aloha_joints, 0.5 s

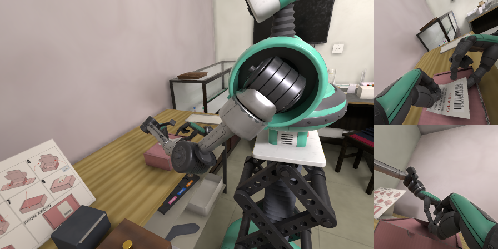R joints 6 43 -47 96 48 37 5, 463 -86 108, 67 65 -35, 48 -2 88, 13, tips 15 25 124, 15 64 125, 7 43 74, -10 40 66, -22 39 59. L joints 42 9 -42 68 67 -56 -40, 539 -70 84, 0 -27 -96, -41 88 -24, 0, tips 15 -43 123, 21 -51 126, 4 -48 124, -12 -51 121, -28 -90 109. Torso joints 331. Base. Camera 6 655 563, 44 -80 -41, -89 -44 -10
[0.739, 0.160, -0.728, 1.185, 1.170, -0.973, -0.702, 0.00, 0.015, -0.043, 0.123, 0.021, -0.051, 0.126, 0.004, -0.048, 0.124, -0.012, -0.051, 0.121, -0.028, -0.090, 0.109, 0.103, 0.745, -0.817, 1.680, 0.835, 0.647, 0.096, 0.14, 0.015, 0.025, 0.124, 0.015, 0.064, 0.125, 0.007, 0.043, 0.074, -0.010, 0.040, 0.066, -0.022, 0.039, 0.059, 0.331, 0.000, 0.000, 0.000]

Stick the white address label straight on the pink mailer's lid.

[0.739, 0.156, -0.728, 1.164, 1.174, -0.970, -0.714, 0.00, 0.016, -0.051, 0.120, 0.020, -0.044, 0.123, 0.004, -0.048, 0.124, -0.013, -0.051, 0.121, -0.028, -0.090, 0.109, -0.005, 0.861, -0.800, 1.791, 0.879, 0.710, 0.061, 0.11, 0.016, 0.028, 0.124, 0.015, 0.064, 0.126, 0.006, 0.044, 0.074, -0.010, 0.041, 0.066, -0.021, 0.039, 0.060, 0.332, 0.000, 0.000, 0.000]
